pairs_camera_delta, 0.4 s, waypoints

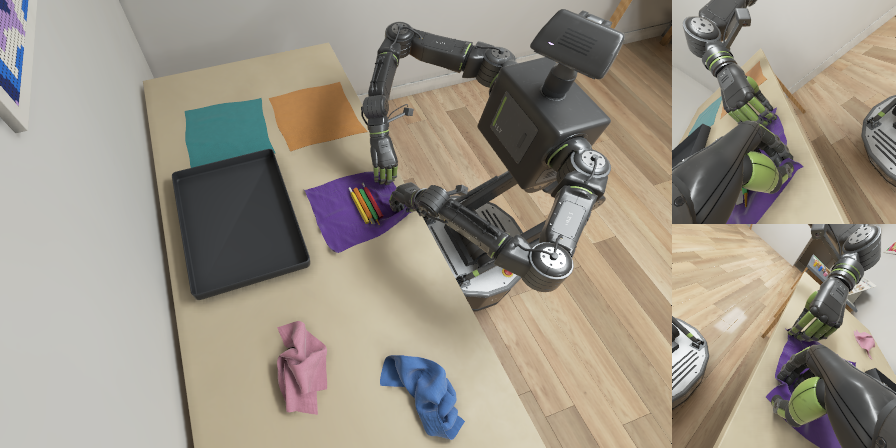R 164 -161 1321, 1 55 84, 27 80 -53, 23, tips 16 31 123, 21 68 125, 4 70 125, -13 68 122, -27 69 109. L 219 -47 1245, -2 51 86, 37 81 -46, 0, tips 17 -44 122, 22 -58 126, 4 -55 124, -12 -51 122, -28 -53 109. Base. Camera 1835, 0 -52 -85

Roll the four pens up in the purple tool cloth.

R: position x=+0 y=+3 z=+4 rotation rx=+0.2 ry=+0.1 rz=-0.1 grip=-23 thumb thumb_x=+1 thumb_y=+15 thumb_z=-4 index index_x=+0 index_y=-10 index_z=-2 middle middle_x=+0 middle_y=-6 middle_z=-1 ring ring_x=+0 ring_y=-4 ring_z=+0 little little_x=+0 little_y=-4 little_z=+0 | L: position x=-1 y=-1 z=+0 rotation rx=+0.0 ry=+0.0 rz=+0.0 thumb thumb_x=+1 thumb_y=-13 thumb_z=-5 index index_x=-2 index_y=+11 index_z=-4 middle middle_x=+0 middle_y=+4 middle_z=-2 ring ring_x=+0 ring_y=+0 ring_z=+0 | base forward=+0 left=+0 turn_left=+0.0
